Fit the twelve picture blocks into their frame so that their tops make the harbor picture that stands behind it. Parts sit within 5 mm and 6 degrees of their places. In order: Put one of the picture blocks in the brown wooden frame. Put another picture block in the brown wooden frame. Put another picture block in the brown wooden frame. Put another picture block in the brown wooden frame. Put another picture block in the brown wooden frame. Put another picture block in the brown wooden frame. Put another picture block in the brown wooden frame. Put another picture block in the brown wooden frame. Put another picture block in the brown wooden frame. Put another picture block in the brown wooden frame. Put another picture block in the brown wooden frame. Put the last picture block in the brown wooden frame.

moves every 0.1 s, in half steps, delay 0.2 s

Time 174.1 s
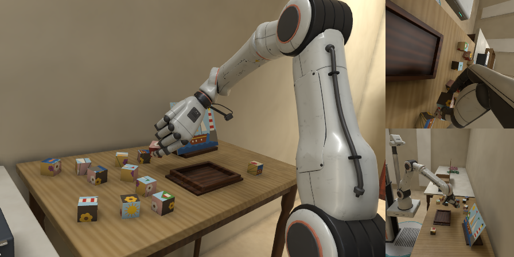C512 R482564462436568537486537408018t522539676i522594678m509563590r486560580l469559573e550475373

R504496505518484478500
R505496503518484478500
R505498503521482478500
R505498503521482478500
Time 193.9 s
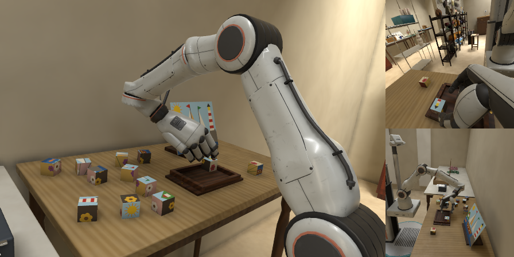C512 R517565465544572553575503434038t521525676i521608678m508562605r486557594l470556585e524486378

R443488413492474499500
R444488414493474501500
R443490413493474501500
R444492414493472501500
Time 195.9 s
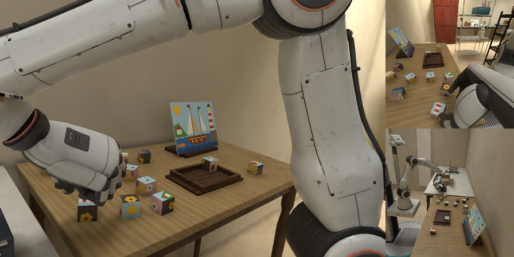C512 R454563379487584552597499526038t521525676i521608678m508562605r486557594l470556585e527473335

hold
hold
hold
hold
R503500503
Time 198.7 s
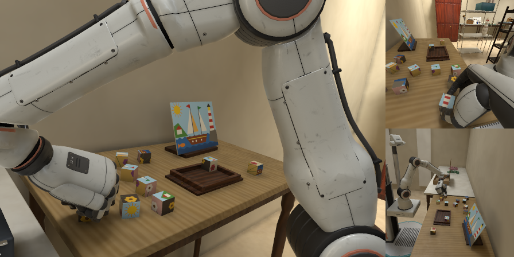C512 R452576386486585551596500527018t521538676i523594677m509562600r486557589l470556580e521476337

R520440515500506500500m500500496r500501496l500501497
R534426529500512500500m500500496r500501496l500501497
R552438545500520500500m500500496r500501496l500501497
R568462559502528499500m500501496r499501496l500501497
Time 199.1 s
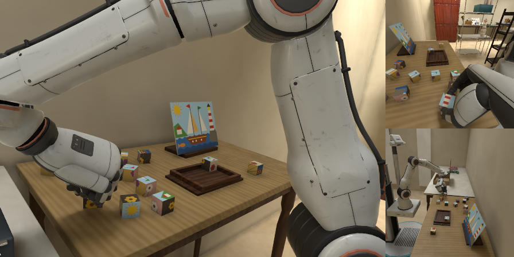C512 R454566388487585551597500524017t521539676i522594677m509562595r486558585l470557576e525474338

R576482569502530499500
R580488574502532499500m500502498r499502498l500501498
R582492573502532499500
R583494574502532499500
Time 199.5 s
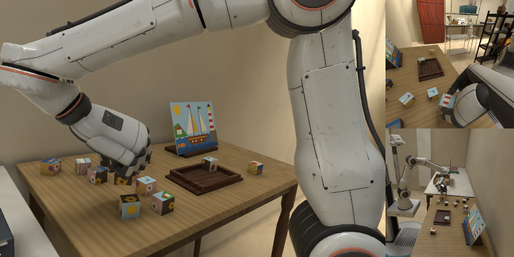C512 R471558403498585552600501502018t521539676i522595677m509563590r486559580l469559573e534471342

R583494574502532499500
R582496573502532499500
R583500574502532499500
R583502574503532497500
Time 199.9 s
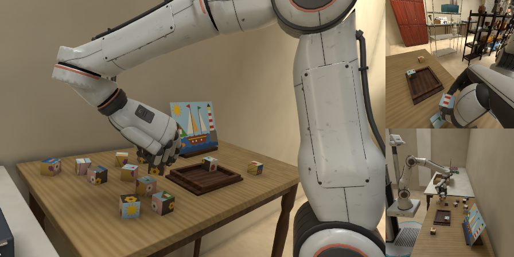C512 R489557419510585551598501479018t521539676i522595677m509564590r485560580l469559572e537471347

R583504574502532496500
R583506574500534497500
R584508576502532499500
R583510574502532499500
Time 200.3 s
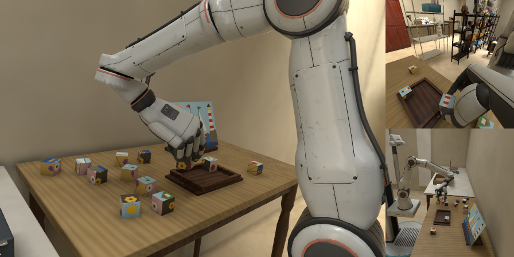C512 R508558435523585547590500457018t521539676i522595677m509564590r485560580l469559572e537472354

R583510574502532499500
R580508574502530499500
R575506568502528499500
R564506557502522499500
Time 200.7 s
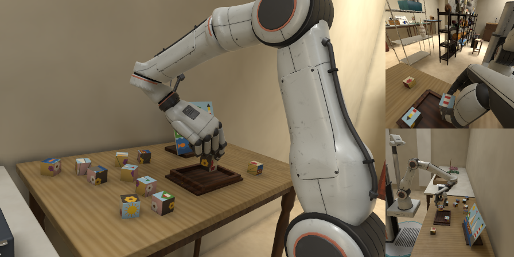C512 R526560450533585540577500437018t521539676i522595677m509564590r485560580l469559572e536475366

R547504539502516499500
R528502521502510499500
R512500508
hold
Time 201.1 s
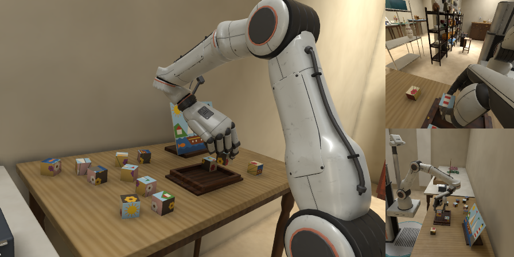C512 R536561459538585536569500427018t521539676i522595677m509564590r485560580l469559572e537478373

hold
R502498499503500500500
R502498499
hold
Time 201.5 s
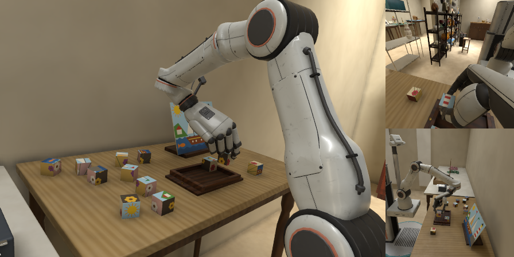C512 R537561460539585536568500427018t521539676i522595677m509564590r485560580l469559572e537479374

hold
hold
R500498497
R499498496
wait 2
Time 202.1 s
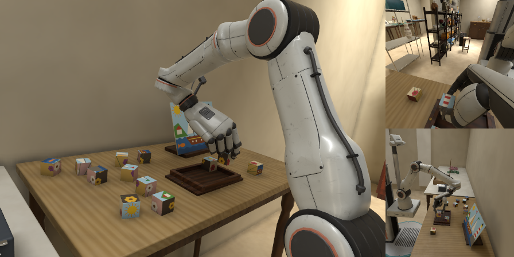C512 R537561460539585536568500427018t521539676i522595677m509564590r485560580l469559572e537478374

hold
R500516503501502494500
R498536507500504490500
R499544506500502490500
R503540503
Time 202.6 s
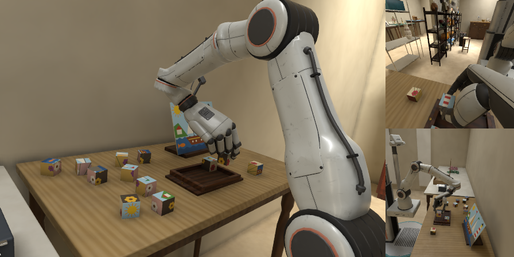C512 R536564460541584536567499426018t521539676i522595677m509564590r485560580l469559572e535481376

R507530502
R507522502
R504514502
R503508500t501515496i502485496m500500499
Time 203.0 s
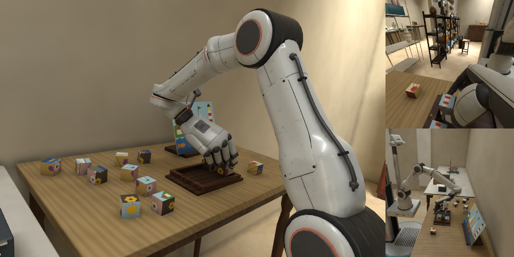C512 R537571461545582536567496425018t521539676i522595677m509564590r485560580l469559572e533483379

R503502500t501505499i501495499m500500499
Rt500499500i500501500m500500501
R502498499t500499500i500501500m500500501
Rt500498500i500501500
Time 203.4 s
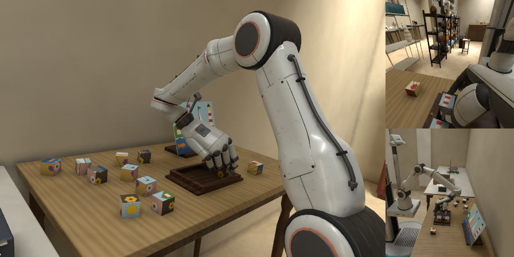C512 R537574462544582536567496426019t521538676i522595678m509564589r485560580l469559572e533483380

Rt500498500i500502500
Rt500495500i500504500m500499502r500499502l500499502
Rt500495500i500505500m500499507r501496504
Ri500503500m500499508r500498508l501497507
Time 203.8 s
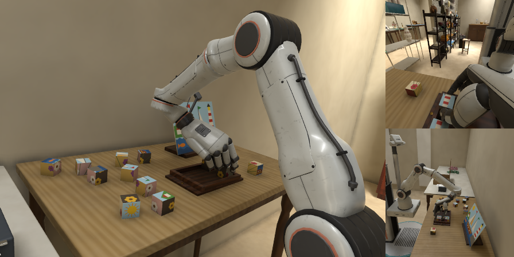C512 R538574462544582536567496426023t521536676i522597678m509564590r485560580l469559572e533483380

Rm499500509l501499504
R502498499501500502500m499499508r500500504l501498507
R503496497510500510500t501498500m500499505r500500503l501499506
R505492493517500517500t501498501m500500503r500500503l501499505
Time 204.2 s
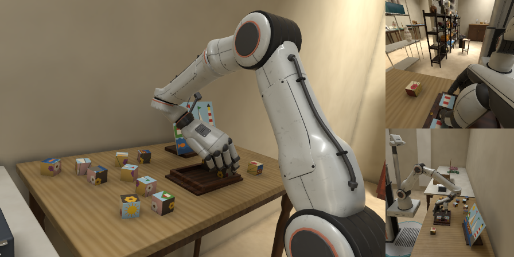C512 R538574462544582536567496426028t521532676i522602678m509562600r486557588l469557578e533483380

R507488492523500522500t500498501r500500503
R505488493526500526500t500500501m500500502r500500503
R503488495523500525500t500501500m500500501r500500503
R500490500520500522500
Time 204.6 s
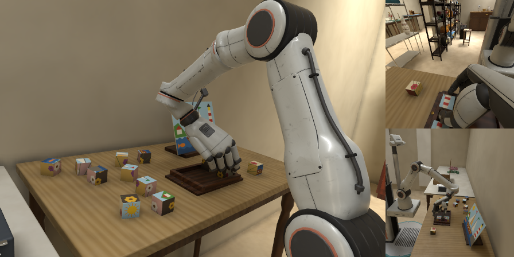C512 R538573462536582546566512426030t522530677i522602678m509562604r486557591l470555584e538478373

R490494510513500513500l500500501
R482496519
R478500523
R481500521
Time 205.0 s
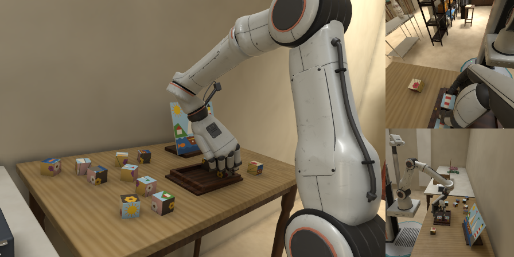C512 R536571463524578558563533429029t522531677i522602678m509561605r486557594l469555585e543474366

R486498514
R492498509
R498498501
R505500496
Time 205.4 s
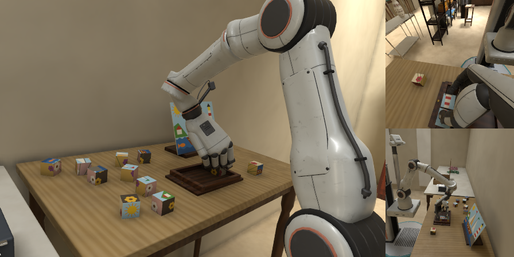C512 R532571468524578557563532429029t522531677i522602678m509561605r486557594l469555585e540476369

R505498493
hold
R502498499
hold
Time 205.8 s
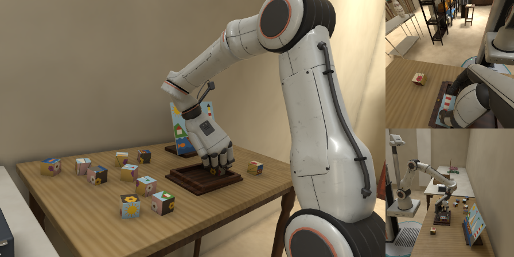C512 R532571467524578558563533429029t522531677i522602678m509561605r486557594l469555585e541475369

hold
hold
R500486497
R496470495t500497500i500503500
R486458486499498498500t500494500i500506500
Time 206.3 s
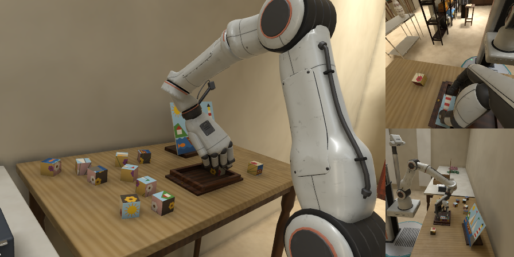C512 R532570467524578558563533429029t522531677i522602678m509561605r486557594l469555585e541475368

R473454476497498497500
R456466461495498494500
R440480448494498492500
R430488438492496491500
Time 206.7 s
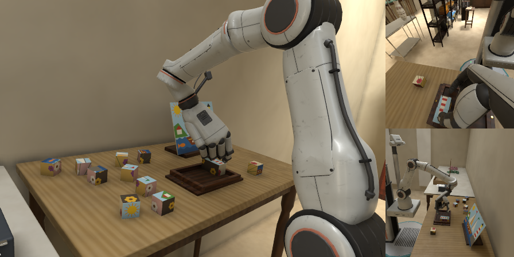C512 R528562463524579557564531430037t522526677i522608678m509562605r486557594l469555585e541474366

R423490433492496491500
R419494431492496491500
R423498433492498491500
R422502432492496491500
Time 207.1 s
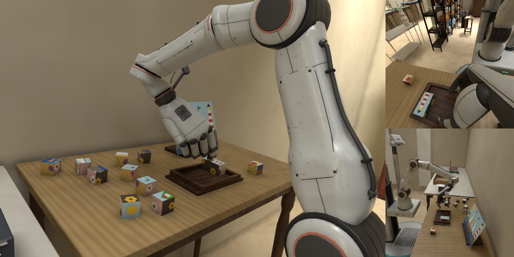C512 R510559448528580553569522430038t522525677i522608678m509562605r486557594l469555585e534475363

R423506433492496491500
R423508433492496491500
R422510432490496490500
R423512433491496492500
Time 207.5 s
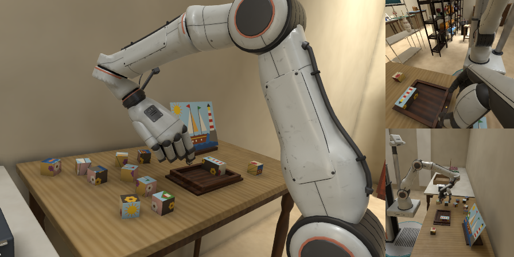C512 R496560435532581550571514431038t522525677i522608678m509562605r486557594l469555585e527477363

R426514436492496491500
R435512442494496492500
R444512450495496494500
R461508464496498495500
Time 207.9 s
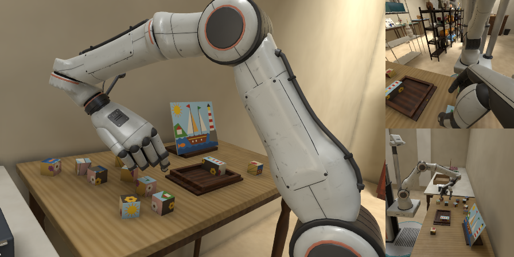C512 R477563420537581545574503433038t522525677i522608678m509562605r486557594l469555585e513485362

R478504479
R492502493
R500500497
hold
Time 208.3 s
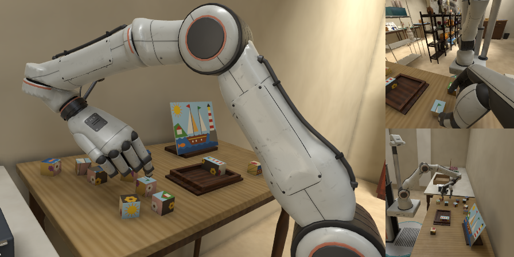C512 R471564414539581545575501434038t522525677i522608678m509562605r486557594l469555585e508488361

hold
hold
hold
R504498502499500498500
hold
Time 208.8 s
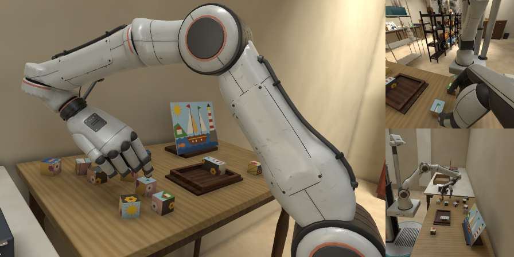C512 R471564414539581544575501434038t522525677i522608678m509562605r486557594l469555585e508488361

hold
hold
R512518511501498502500
R522538524t500502500i500498500
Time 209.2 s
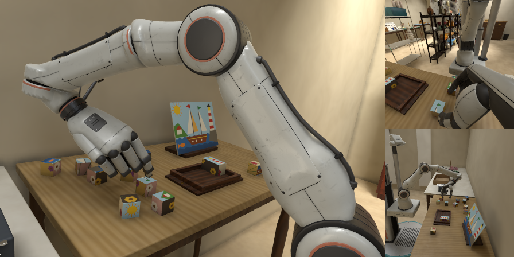C512 R472564414539581544575500434038t522525677i522608678m509562605r486557594l469555585e508488361

R526546526t500505499r500500499l501500499
R523538522t500510499i500493500m500500497r500500497l501500497
R517530517t500504500i500497500m500500501r500500499l501500500
R513522513i500496500m500500501r500500501l500500501
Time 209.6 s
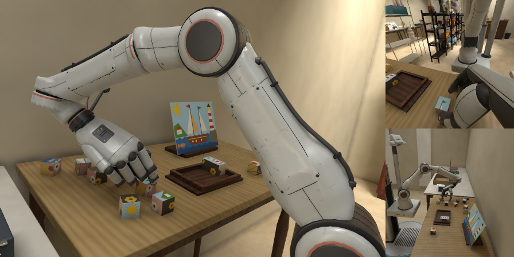C512 R476573420539581545575500434031t522531676i522605678m509562604r486557593l470555584e508489364

R509512508t500505499i500494499m500501500r500501500l500501500
Rt500499500i500499500m500501500r500500501l500500501
Rt500503500i500497500r500499500l501500500
Rt500500501i500500501m500500501r500500501l500500501
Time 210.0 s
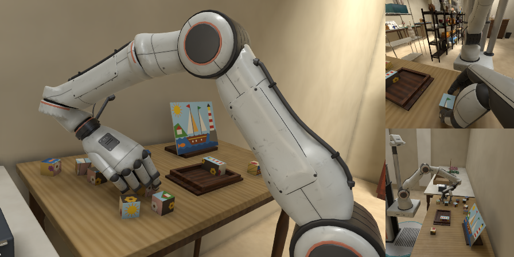C512 R477576422539581545575500434025t522535676i522600677m509562604r486558593l470556584e508489365

Rt500506500i500494500
Rt500509500i500489500
Rt500505499i500495499r500500499l500500499
Rt501511497i501489497m500500496r500500496l501500496
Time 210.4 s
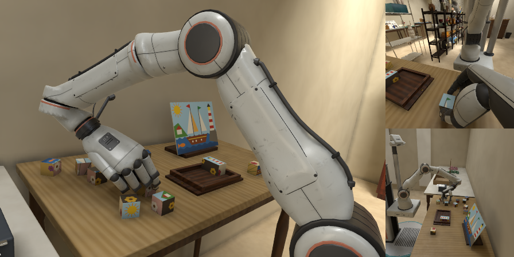C512 R477576421538581545575500434019t522538677i522596678m509562605r486557594l470556585e508489365

Rt501519494i502482494r500500496
R502496499t502521494i503480494m500500495r500500496l501501496
R503482500500498500500t502521494i503480494m500500495r500500496l501501496
R504464502498496501500r500500496
